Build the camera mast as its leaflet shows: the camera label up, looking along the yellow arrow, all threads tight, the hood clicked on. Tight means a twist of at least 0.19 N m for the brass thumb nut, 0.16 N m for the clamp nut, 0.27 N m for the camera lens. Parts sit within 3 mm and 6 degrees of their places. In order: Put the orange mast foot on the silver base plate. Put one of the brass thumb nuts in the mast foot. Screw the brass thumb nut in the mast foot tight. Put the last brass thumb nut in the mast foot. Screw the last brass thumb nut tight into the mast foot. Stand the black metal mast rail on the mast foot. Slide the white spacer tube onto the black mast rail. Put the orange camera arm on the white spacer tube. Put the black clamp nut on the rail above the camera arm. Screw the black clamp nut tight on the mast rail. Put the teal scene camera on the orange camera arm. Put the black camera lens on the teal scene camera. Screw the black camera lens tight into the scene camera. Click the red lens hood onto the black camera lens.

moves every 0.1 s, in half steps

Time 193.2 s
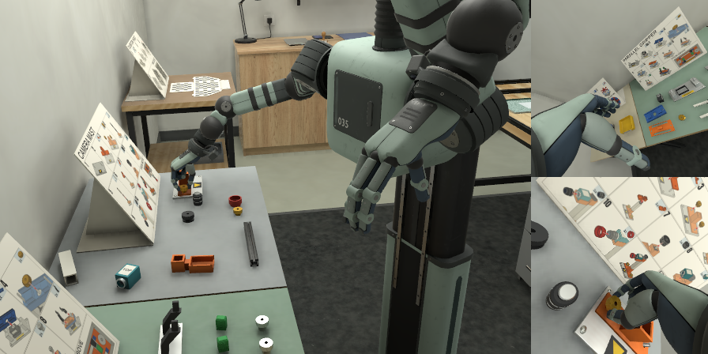C525 R432669606500600499401500489008t507525604i515554605m506538553r492536547e521597617 L531566376501600500587500549081t513510603i518411604m503411605r489410602e547502446

R500496500502518502500t513535482i504469484m500500499r500501500
R500496500500518500500
R500496500500518500500
R500496502500518500500t515536482
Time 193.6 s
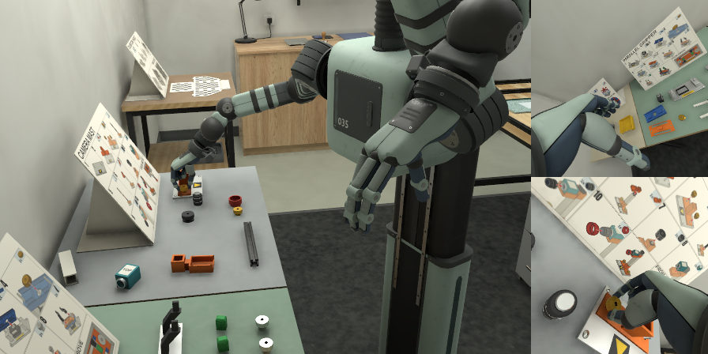C525 R432669606500600500400500501008t506525604i515554605m506538552r492536547e522598617 L531566376501600500587500549081t513510603i518411604m503411605r489410602e547502446

R500496502500516502500t517536481
R500496502500512502500
R500496502500510500500
R500498502500508500500t518536481
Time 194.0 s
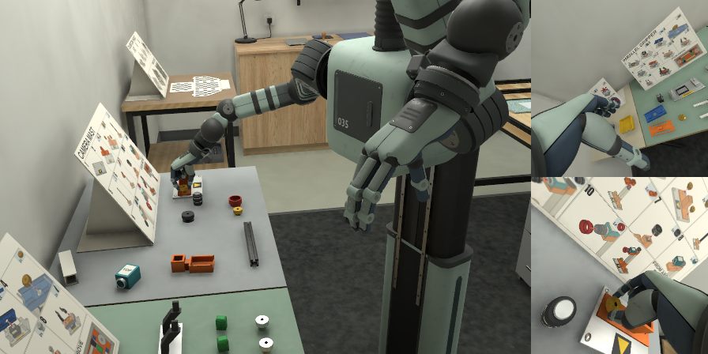C525 R432669606500600500400500510008t505525604i515553605m506538552r492537547e522599616 L531566376501600500587500549081t513510603i518411604m503411605r489410602e547502446

R500498502500508500500t519537480i504470484
R502496502500508500500
R500496502502508500500
Rt520537480
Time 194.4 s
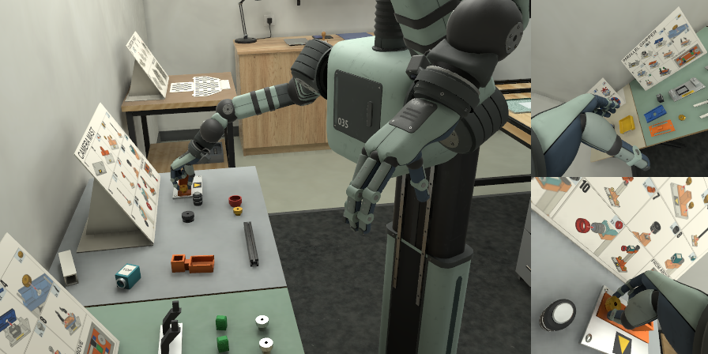C525 R432669606500600500401500514008t506525604i515553605m506538552r492537547e522599616 L531566376501600500587500549081t513510603i518411604m503411605r489410602e547502446

R502496500500506502500
R502498500500508502500e504510496
R502498500500508500500e500510496
R502498500500498500500e498494502
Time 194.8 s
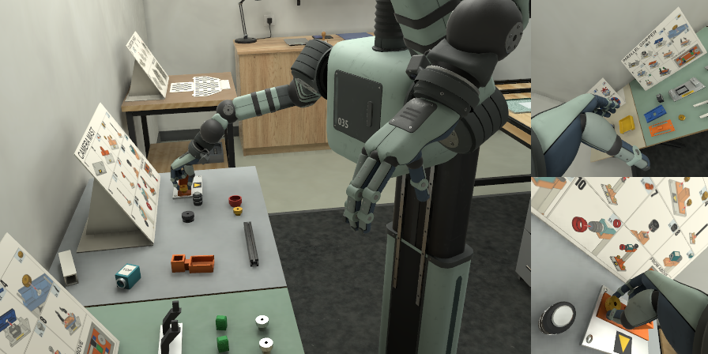C525 R432669606500600500402500518008t507525604i515554605m506538552r492537547e523601616 L531566376501600500587500549081t513510603i518411604m503411605r489410602e547502446

Re498490504
hold
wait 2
Rt511521493i501483494
Rt500501500i500499500
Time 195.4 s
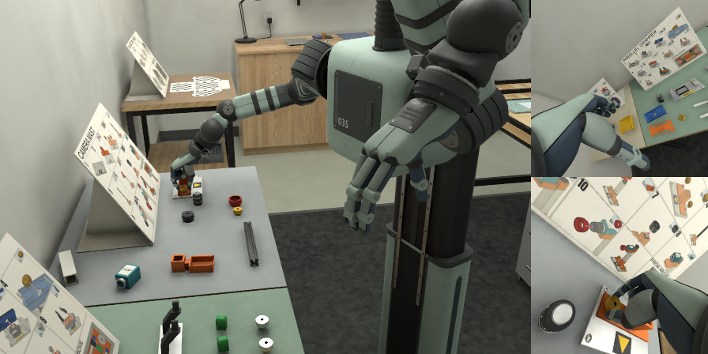C525 R432669606500600500401500515009t508524604i515554605m506538552r492537547e522599616 L531566376501600500587500549081t513510603i518411604m503411605r489410602e547502446

Rt500499500i500501500
hold
Rt502500500i500501500
Rt502500500i500501500
Rt502496500i500505500m500500501
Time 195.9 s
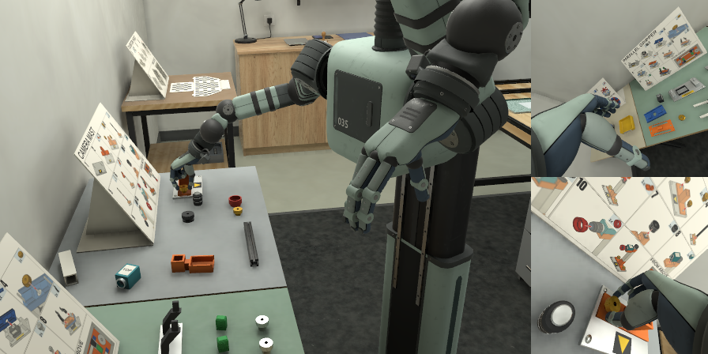C525 R432669606499600500401499516013t507521605i515556605m506538552r492537547e522599616 L531566376501600500587500549081t513510603i518411604m503411605r489410602e547502446

Rt504492499i499509500m500499505r500499504
Rt505493499i498508500m500499507
Rt504497500i498504500m500499507r500499504
Rt502501500i499500500m499500505r500499504
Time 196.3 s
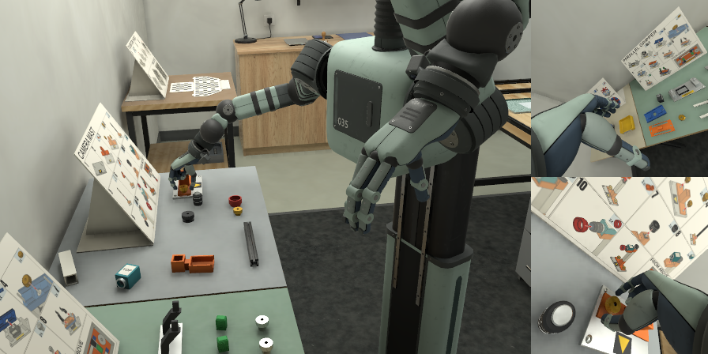C525 R432669606500600500401500516023t512515604i513564605m506536559r492535551e522599616 L531566376501600500587500549081t513510603i518411604m503411605r489410602e547502446

Ri500498500r500499504
Ri500498500m500500502
Rr500499502
Rm500500501
R506480497500498500500t500498500i499502500
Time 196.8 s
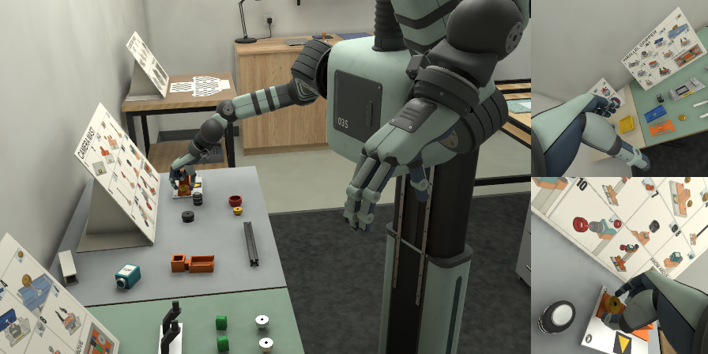C525 R432669606500600500401500516020t512517604i513562605m505536562r492534555e522599616 L531566376501600500587500549081t513510603i518411604m503411605r489410602e547502446

R512450497500496500500
R536436496502484500500e535478510
R573442489506464499500e569478508
R602458476506452503500e597464507
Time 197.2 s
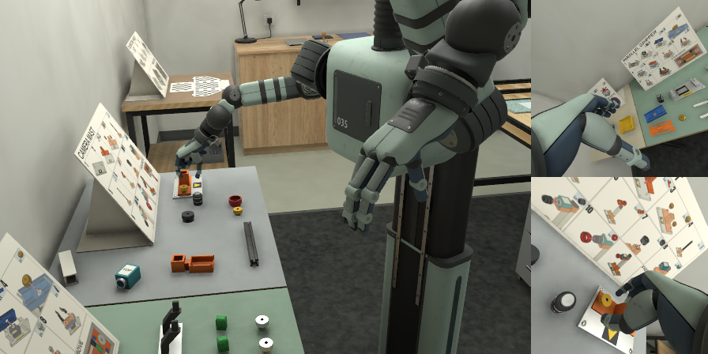C525 R440658605500600502400500502023t512515604i512564605m505536562r492534555e531595618 L531566376501600500587499549081t513510603i518411604m503411605r489410602e547502446

R614478460501452510500e609440503
R614490444498458514500e604420498
R607492431494462517500e586414492
R587494415495462507500e531406504
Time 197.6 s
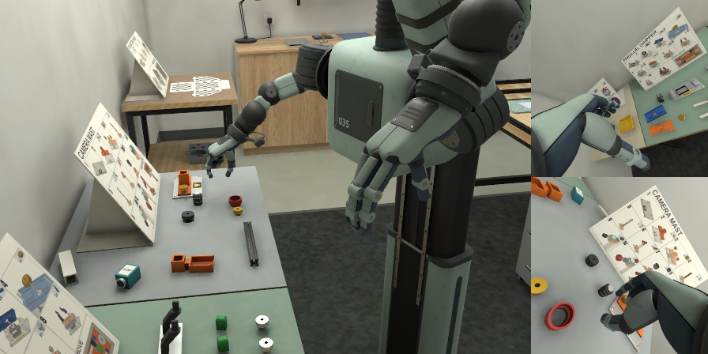C525 R464654594490599500405490470023t512515604i512564605m505536562r492534555e552580618 L532566376501600500587500549081t513510603i518411604m503411605r489410602e547502446

R565498400501456492500e452402524
R541514407504460483500e415430528
R521534437504474485500
R508538469503486490500
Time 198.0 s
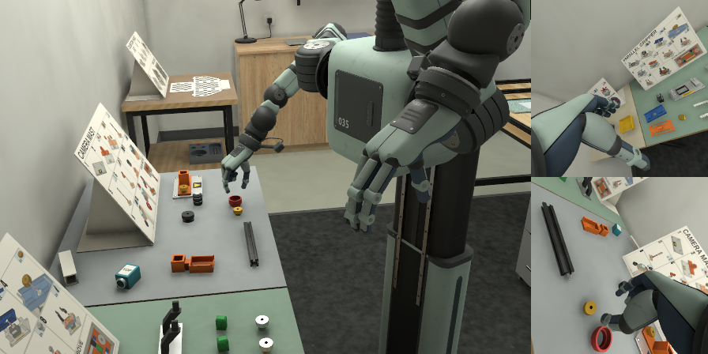C525 R474658575498600500416499446023t512515604i512564605m505536562r492534555e540566622 L531566376501600500587499549081t513510603i518411604m503411605r489410602e547502446

R503526490
R504516500
R504510500
R502506500
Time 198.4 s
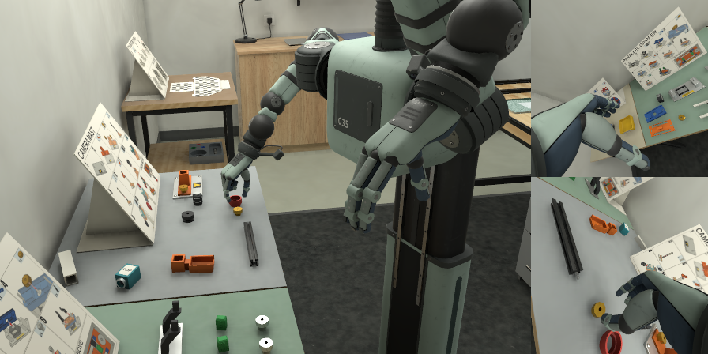C525 R474662574500600500417500444023t512515604i512564605m505536562r492534555e536569623 L531566376501600500587500549081t513510603i518411604m503411605r489410602e547502446

R502506500
R500504500
R500502500
hold
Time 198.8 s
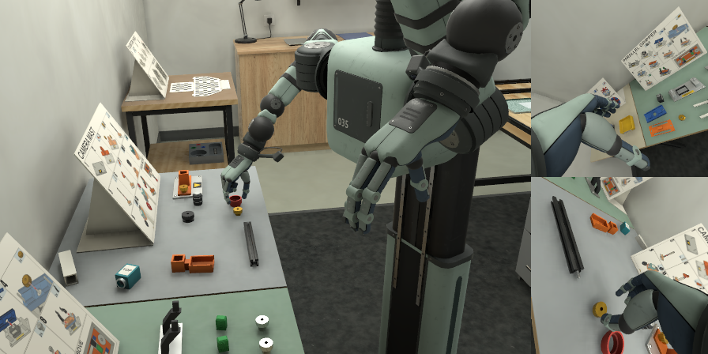C525 R474663574500600501417501444023t512515604i512564605m505536562r492534555e536570623 L531566376501600500587500549081t513510603i518411604m503411605r489410602e547502446

R504500500
hold
R502500500
hold
hold
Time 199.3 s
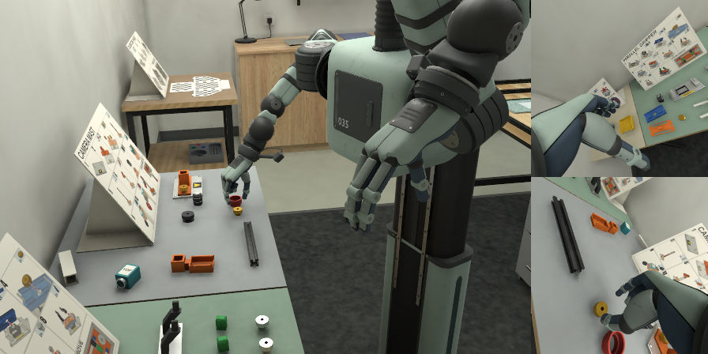C525 R474664574500600500417500444023t512515604i512564605m505536562r492534555e536570623 L531566376501600500587500549081t513510603i518411604m503411605r489410602e547502446

R502510500
R502520502498500500500
R500528502
R500532502
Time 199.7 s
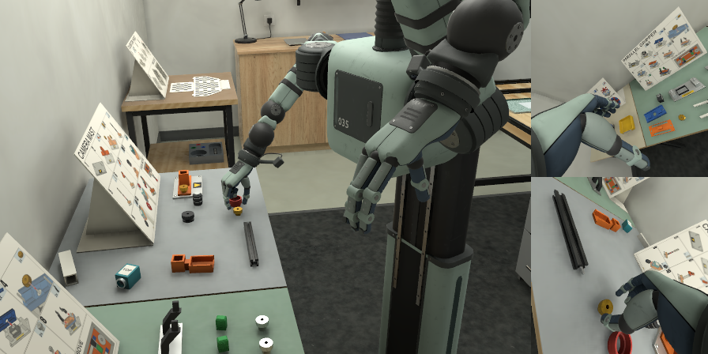C525 R474669575500600500417500444023t512515604i512564605m505536562r492534555e534573623 L531566376501600500587500549081t513510603i518411604m503411605r489410602e547502446

R502528502
R502520500500500502500
R502510498
hold
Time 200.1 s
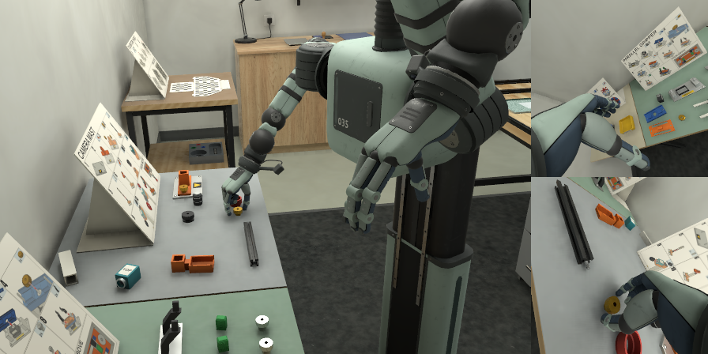C525 R474673575500600500417500444023t512515604i512564605m505536562r492534555e533576623 L531566376501600500587500549081t513510603i518411604m503411605r489410602e547502446

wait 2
Rt500503500i500497500
Rt500505500i500495500
hold
Ri500495500
Rt500503500i500495500
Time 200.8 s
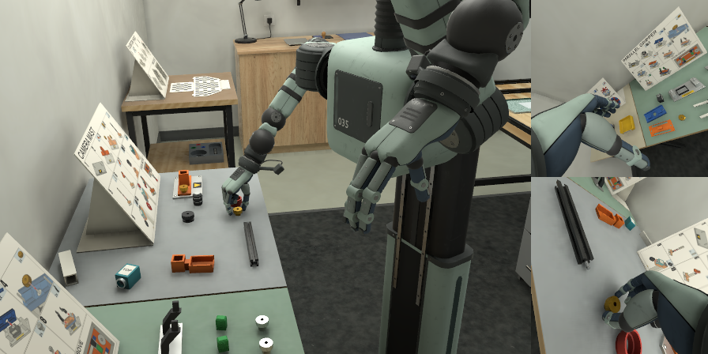C525 R474673575500600500417500444016t512519604i512560605m505536562r492534555e532576623 L531566376501600500587500549081t513510603i518411604m503411605r489410602e547502446

Ri500495500
R502500500t500503500i500495500
Rt500503500i500495500
Rt501502500i501497499
